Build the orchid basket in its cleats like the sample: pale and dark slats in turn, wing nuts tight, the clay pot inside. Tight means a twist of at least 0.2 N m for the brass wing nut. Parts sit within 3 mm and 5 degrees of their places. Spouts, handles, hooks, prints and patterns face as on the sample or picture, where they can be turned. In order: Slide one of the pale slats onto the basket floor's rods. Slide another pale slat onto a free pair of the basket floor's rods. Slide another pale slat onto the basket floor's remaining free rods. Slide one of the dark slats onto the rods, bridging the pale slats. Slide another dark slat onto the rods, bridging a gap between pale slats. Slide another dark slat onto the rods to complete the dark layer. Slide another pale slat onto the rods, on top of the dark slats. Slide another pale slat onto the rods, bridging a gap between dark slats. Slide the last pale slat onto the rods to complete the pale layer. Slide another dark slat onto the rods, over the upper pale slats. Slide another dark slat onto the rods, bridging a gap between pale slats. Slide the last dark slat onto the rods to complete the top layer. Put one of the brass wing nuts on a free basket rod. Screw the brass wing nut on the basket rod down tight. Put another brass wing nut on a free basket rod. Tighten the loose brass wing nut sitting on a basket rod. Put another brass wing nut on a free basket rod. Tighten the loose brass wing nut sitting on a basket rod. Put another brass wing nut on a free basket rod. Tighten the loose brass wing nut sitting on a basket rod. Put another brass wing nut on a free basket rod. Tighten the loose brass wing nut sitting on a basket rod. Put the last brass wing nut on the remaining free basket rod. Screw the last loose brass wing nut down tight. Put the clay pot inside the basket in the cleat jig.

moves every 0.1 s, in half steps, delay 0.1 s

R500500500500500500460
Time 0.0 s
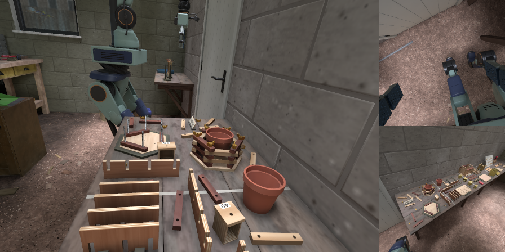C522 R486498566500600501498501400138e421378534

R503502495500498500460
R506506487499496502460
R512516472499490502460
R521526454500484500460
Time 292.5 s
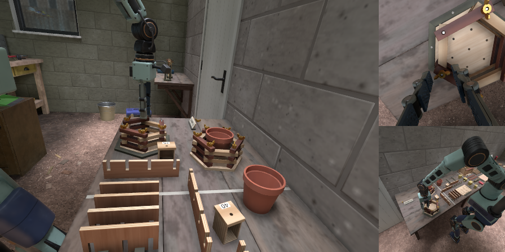C522 R460556424501600501505501400038e419423378

R500500500500394500500
R500500500500392500500
R500500500500400500469
R500500500500424500500
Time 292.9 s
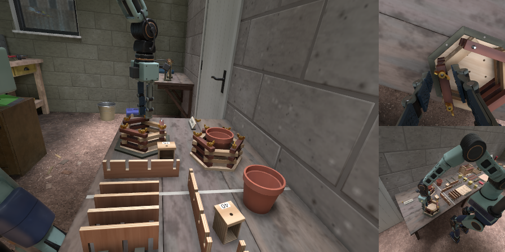C522 R461556424501600501575500434038e427421375

R500500500500454500500
R500500500500480500500
hold
R500500500500500500500
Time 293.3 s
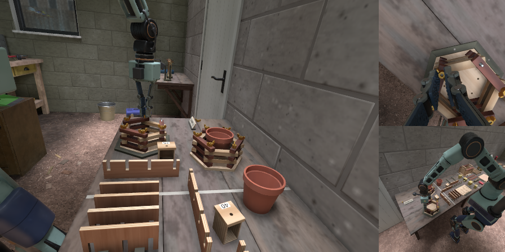C522 R461557423501600501595500468011e431420373

hold
hold
hold
R500500500500524500500
R500500500500550500500
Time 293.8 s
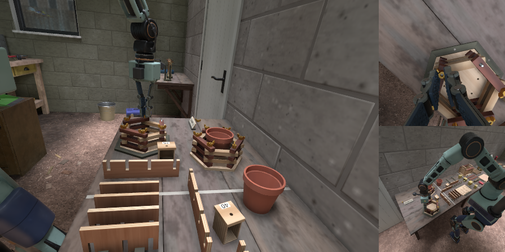C522 R461557423501600501595500468011e431420373

R500500500500576500500
R500500500499592502500e464508516
R500500500499602502500
R500500500500598500500
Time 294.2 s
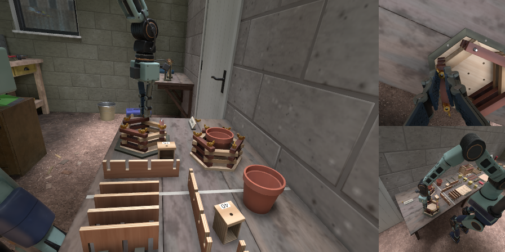C522 R461557424500600501567500426011e426421375

R498500499500576500500
R500500500500492500500
hold
hold
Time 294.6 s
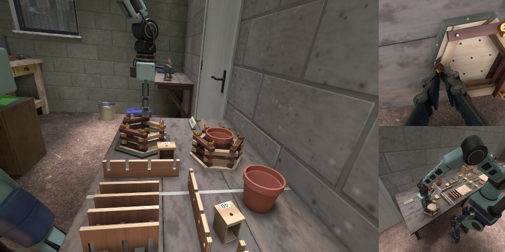C522 R461556424500600501532501405011e422422377

hold
hold
R500500500500498500519
hold
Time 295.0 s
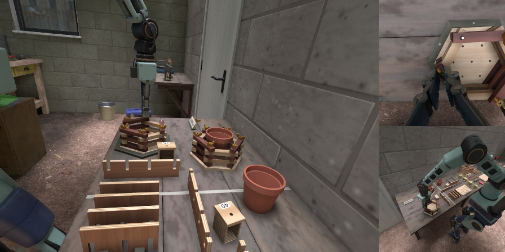C522 R461556424500600501538501408011e423422377

hold
hold
hold
hold
R500490500
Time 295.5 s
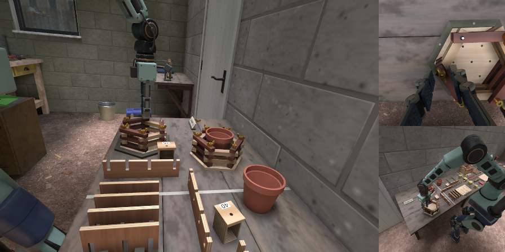C522 R461556424500600501539501408030e423422377

R500478500
R500460500
R500452500
R500456500
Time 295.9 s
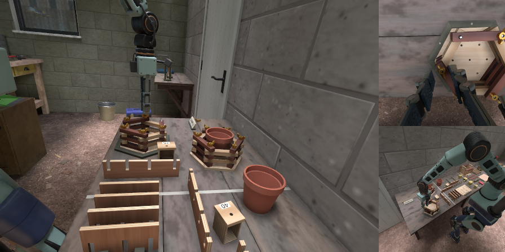C522 R461549424500600501539501408030e421417374

R498472499
R500486500
hold
hold
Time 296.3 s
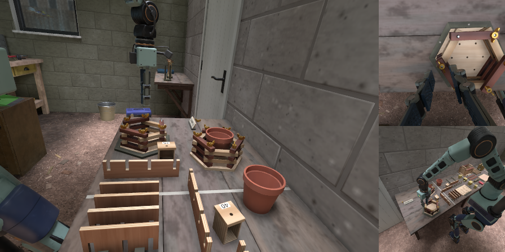C522 R461545424500600501539501408030e421415372

hold
B501503500
B503509500
B506517500
B508523500
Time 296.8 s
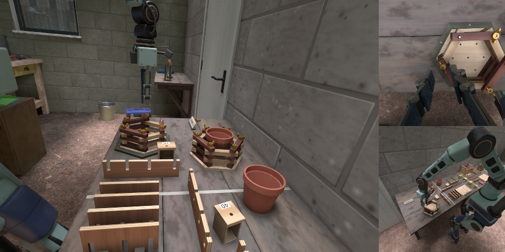C522 R461545426500600501539501408030e421415376

B509528500
B510531500
B511534500
B511534500
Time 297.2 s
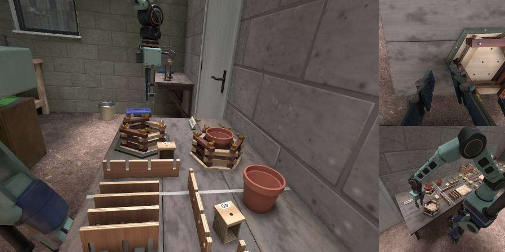C522 R463545437500600501539501408030e423415386

B511534500
B511532500
B510529500
B508525500
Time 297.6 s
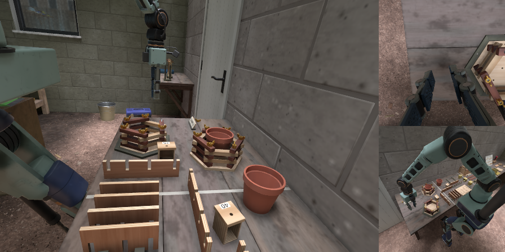C522 R466545452500600501539501408030e426415401

B506519500
B504513500
B502506500
hold
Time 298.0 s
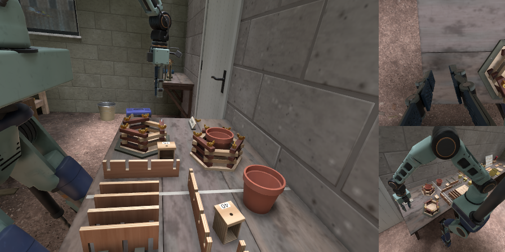C522 R467545462500600501539501408030e427415411

hold
hold
hold
R506500501500492500500
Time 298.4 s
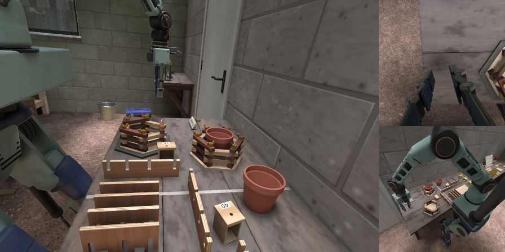C522 R467545461500600501539501408030e427415410

R512500503500482500500
R525500506500464500500
R535500508500448500500
R547500508500432500500
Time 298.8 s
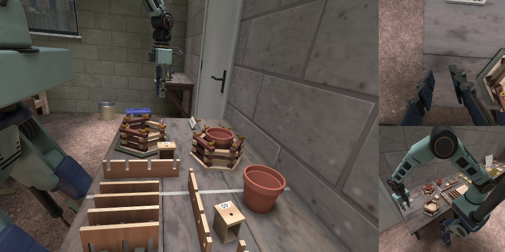C522 R470545462500600501552501414030e430416410

R555502510500420500500
R558500512500416500500
R558500512500414500500
R556500511500414500500
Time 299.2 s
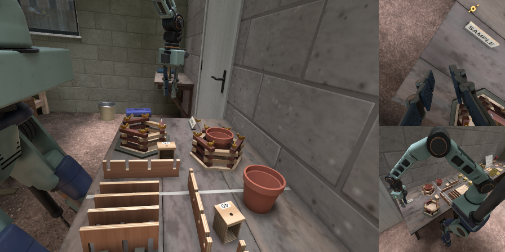C522 R483545465500600500593500462030e445421408

R558500512503412499500
R555502513503414499500e546528491
R554502512500416500500
R555506513500414500500
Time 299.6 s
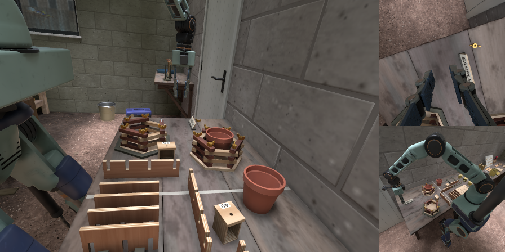C522 R493545467500600501598500518030e453425406

R556508511500416500500
R555512510501416498500
R554520512501414498500
R552540511502424501500
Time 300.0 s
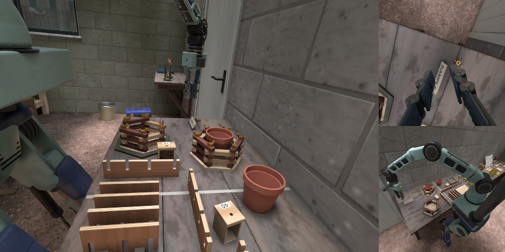C522 R505547469500600500568500574030e463435404

R552558511502436501500
R534568507501462498500
R511566505
R501550503
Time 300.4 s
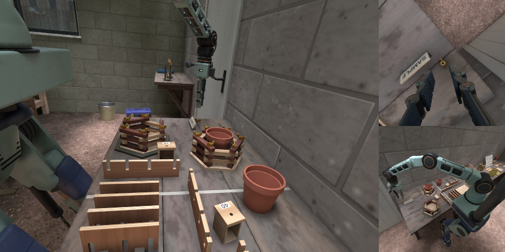C522 R515558471500600500528500596030e470452405

R502530501
R500514500
hold
hold
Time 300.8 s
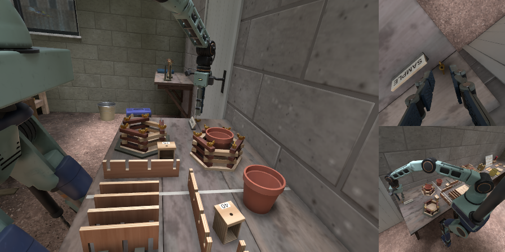C522 R515566471500600500527500596030e470457406

hold
R500510500500502500500
R500522500500506500500
R500532500500506500500
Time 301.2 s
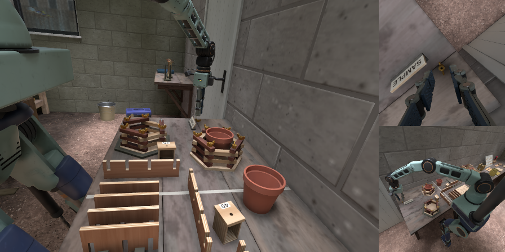C522 R515567471500600500529500596030e470458406

R500534500500506500500
R500530500
R500524500
R500514500
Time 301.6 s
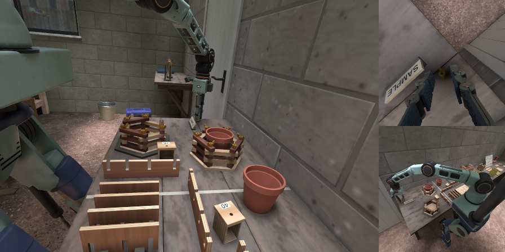C522 R515574472500600500532500595030e470464407

R500510500
hold
hold
hold
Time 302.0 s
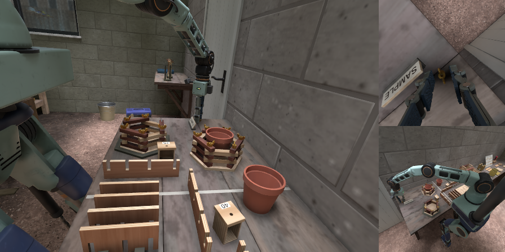C522 R515576471500600500532500595030e470466407

R500500500500502500476
hold
hold
hold
hold
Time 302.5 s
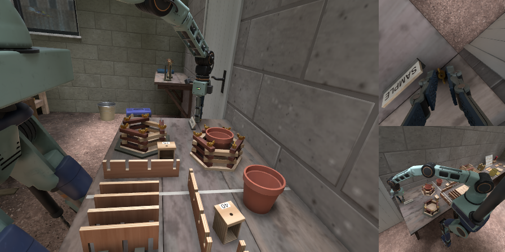C522 R515576472500600500533500594013e470466407

hold
hold
hold
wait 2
R500488500
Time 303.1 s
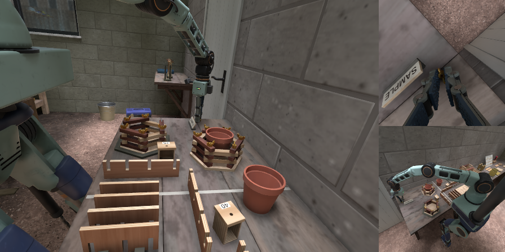C522 R515576471500600500533500594011e470466407

R500474500
R500452500
R499434497
R498414496
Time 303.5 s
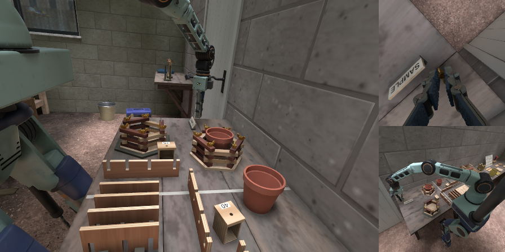C522 R515568472501600500533499594011e470461406

R493404489499496502500
R476412466499478502500
R459432441499458502500e489382458
R447458425500446500500
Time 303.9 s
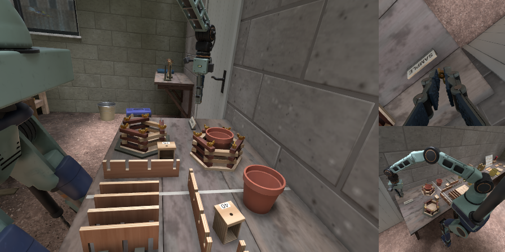C522 R512550466501600500522499598011e470442402

R443478418499438502500
R438492414499434502500
R437496412499432502500
R437500412497432501500
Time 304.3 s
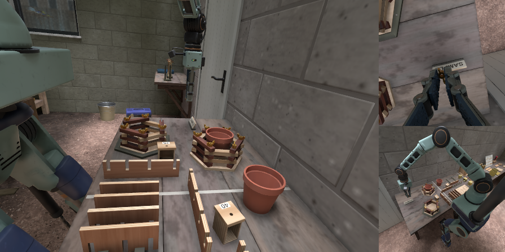C522 R500545448501600501476499597011e467420390

R439502413496436502500
R439502413497434501500
R439502415499436502500
R444504423499442502500
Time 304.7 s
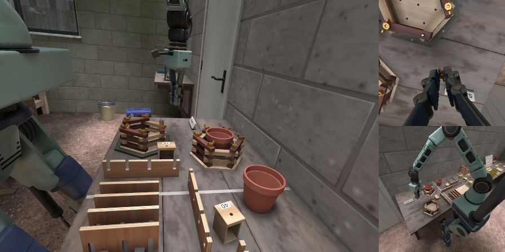C522 R487545430501600501432500574011e465408378

R456506438499452502500e505482458
R471506459499468502500e513494468
R487506480499484502500e512502481
R494504491499492502500e511506490
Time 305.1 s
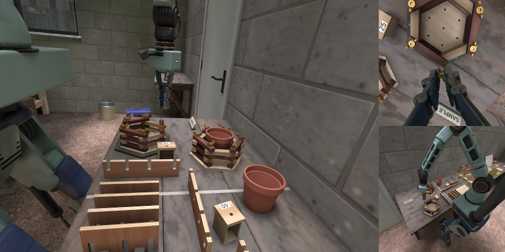C522 R479546418500600501413500550011e465403369

R496502495e510504492
R498502496500498500500e505502496
Re501502498
hold
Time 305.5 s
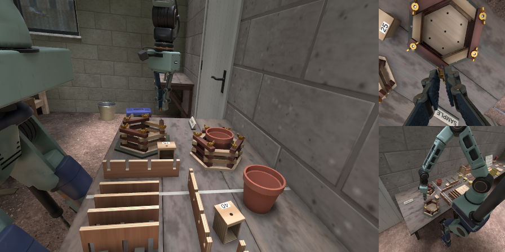C522 R478547417500600500412500547011e467404368

hold
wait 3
R500508500
R500518500
R500528500
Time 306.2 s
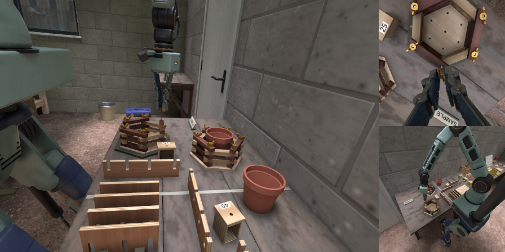C522 R478549417500600500412500547011e468405368

R500530500
R500524500
R500518500
R500514500
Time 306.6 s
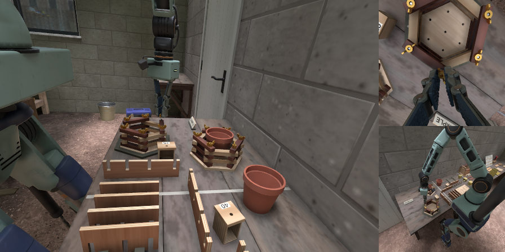C522 R478554417500600500412500547011e469409372

R500510500
R500508500
R500506500
R500504500
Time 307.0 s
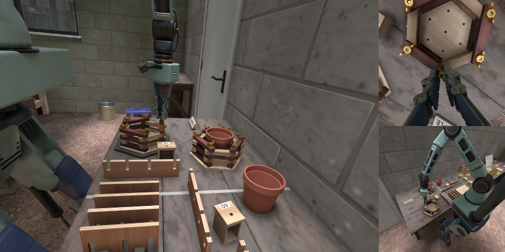C522 R478556417500600500412500547011e470410373

hold
hold
R500504500
R500508500500504500500
R500506500500522500500
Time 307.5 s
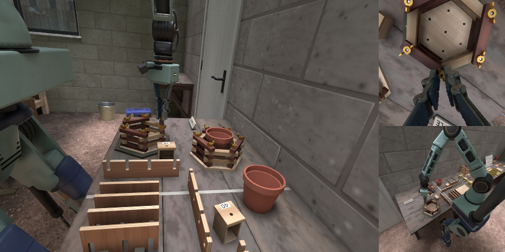C522 R478557417500600500412500547011e470410373

R500504500500546500500
R500504500500574500500
R500504500500596500500
R500504500500606500500
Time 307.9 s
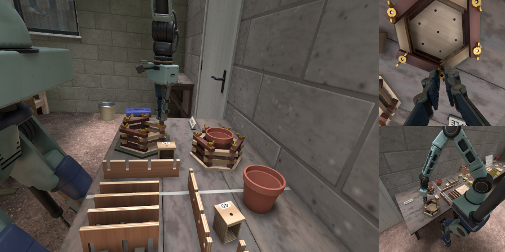C522 R478557417500600500431500573011e468409376

R500504500500606500500
R500504500499606502500
R500504500499608502500e471496532
R500504500500606500500
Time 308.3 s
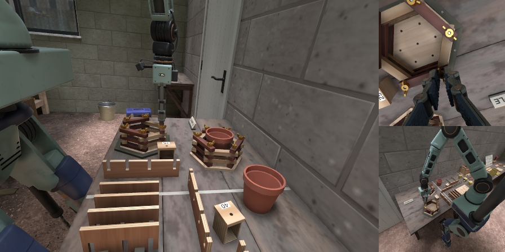C522 R478557417500600500503500600011e462408381

R500504500500608500500
R500504500500608500500
R500502500500606500500
R500502500500606500500
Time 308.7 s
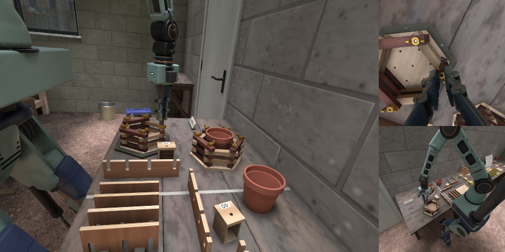C522 R478557417500600501573499569011e456407387

R500502500500606500500
R499502502500606500500
R499502502499608502500
R499502502499608502500
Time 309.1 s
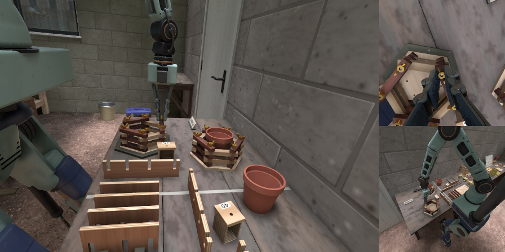C522 R478557417501600501600499497011e451407391

R500502500500606500500e467508531
R500502500500604500500
R499502502500604500500
R499502502500604500500
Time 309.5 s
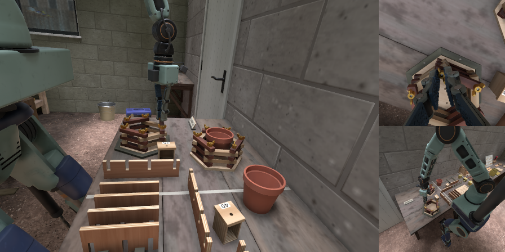C522 R478557417501600501568500426011e444408397

R499502502500606500500
R500502500500606500500
R500502500500604500500
R500502500500606500500
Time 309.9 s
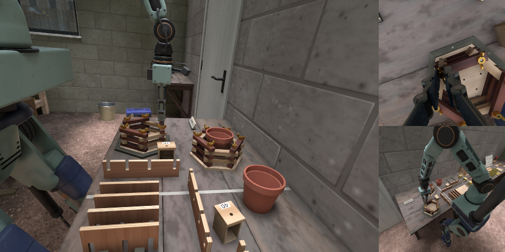C522 R478557417501600501486501401011e436410404

R499502502500604500500
R499502502500606500500e464520527
R500502500500604500500
R500502500500606500500
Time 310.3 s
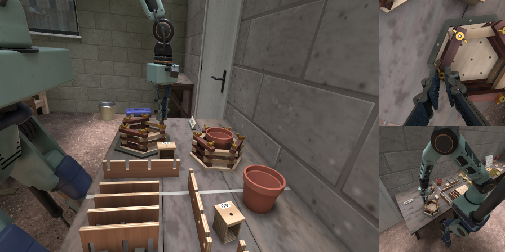C522 R478557417501600501426501433011e430413408

R500502500500604500500e468522525
R500502500500604500500
R500502500500598500500
R499502502500576500500
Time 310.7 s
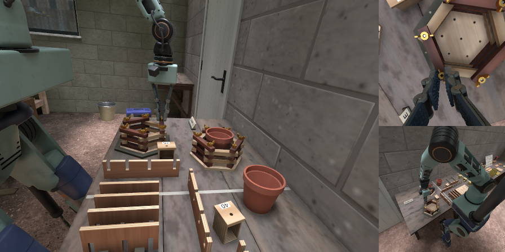C522 R478557418501600501400501505011e424417413

R499502502500542500527
R500500500500498500500e496504502
R500500500500458500500
R500500500500424500500
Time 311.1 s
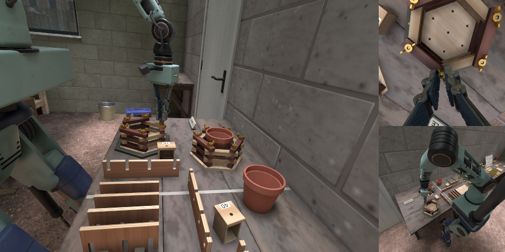C522 R478557418501600501407501537011e421419415

R499500502500404500500
R499500502500396500500
R500500500500396500500e526482481
R501498498500398500500
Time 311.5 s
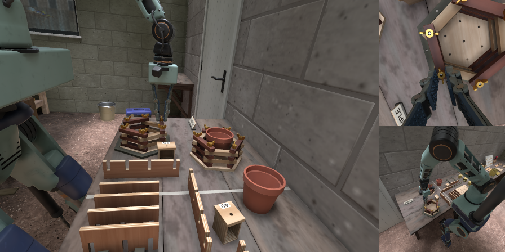C522 R478557418501600501407501464028e428415410

R500498500500394500500
R500498500500394500500
R500500500500396500500
R500500500500396500500
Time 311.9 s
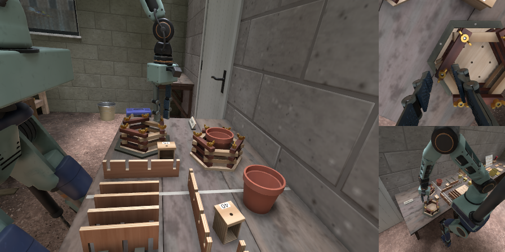C522 R478556418501600501451501413038e433412406

R500500500500398500500e528488477
R500498500500398500500
R500500500500396500500
R500500500500396500500
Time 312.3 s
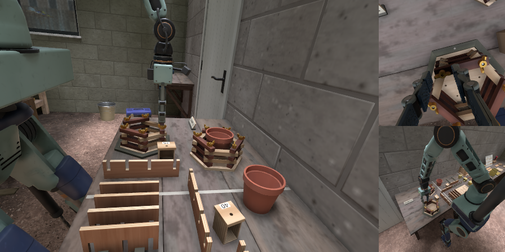C522 R478556417501600501526500403038e439409401

R500500500500396500500
R500500500500396500500
R501500498500398500500
R501500498500396500500e523498481
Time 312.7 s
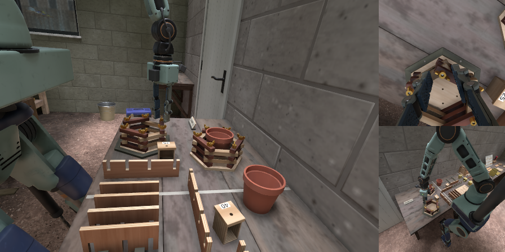C522 R478557417501600501586500449038e446407395

R500500500500396500500
R499500502500396500500
R500500500500398500500
R500500500500396500500
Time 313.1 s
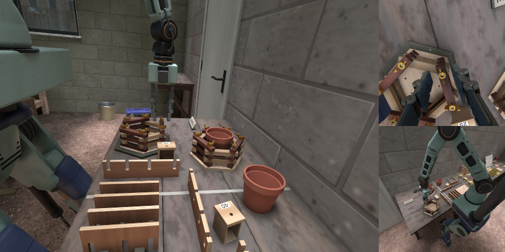C522 R478557417501600501594499535038e453406389

R500500500500398500500
R500500500500396500500
R500500500500398500500
R500500500500398500500
